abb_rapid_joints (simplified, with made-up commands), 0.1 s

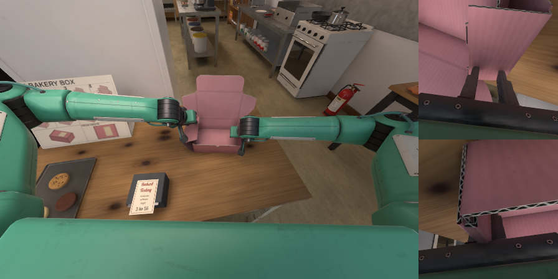R joints 80 39 -101 115 -139 75 -92, 596 -141 29, 55 -2 -84, 2 100 -1, 9. L joints 93 40 -105 118 -130 60 -84, 600 96 107, 56 -22 -80, 1 97 -25, 30. Torso joints 589. Base. Camera 130 1 573, 62 1 -78, 2 -100 0
T_ROB_R: MoveAbsJ [79.9,39.0,-101.0,115.1,-139.0,74.5,-92.2], v10, fine, tool0;
T_ROB_R: g_MoveTo 9.0;
T_ROB_L: MoveAbsJ [92.9,39.8,-105.3,118.1,-130.1,60.3,-84.3], v10, fine, tool0;
T_ROB_L: g_MoveTo 29.9;
Set_torso [588.5];
Set_base [0.0,0.0,0.0];

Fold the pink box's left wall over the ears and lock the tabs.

T_ROB_R: MoveAbsJ [79.3,38.9,-101.6,115.3,-141.8,74.5,-91.0], v30, fine, tool0;
T_ROB_R: g_MoveTo 6.7;
T_ROB_L: MoveAbsJ [92.4,39.4,-105.3,118.1,-131.6,60.3,-83.6], v30, fine, tool0;
T_ROB_L: g_MoveTo 59.8;
